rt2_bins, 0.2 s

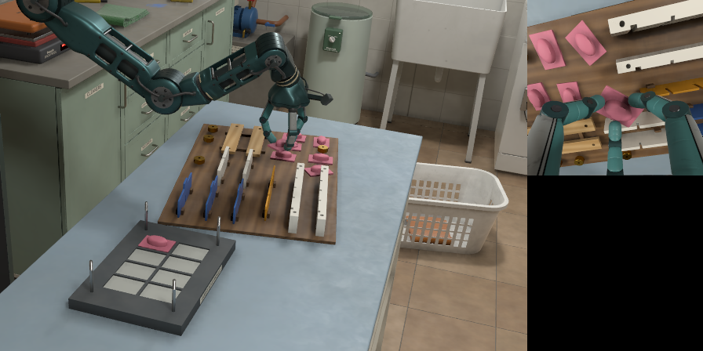R 638 -81 101, 0 0 -100, -79 -61 0, 38, tips 0 -25 152, 25 14 153, -25 14 153. Base. Camera 374 -1712 800, 12 89 -44, 99 -10 8

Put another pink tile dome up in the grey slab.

0 122 93 141 128 128 112 215 128 128 128 128 128 128 128 128 128 128 128 128
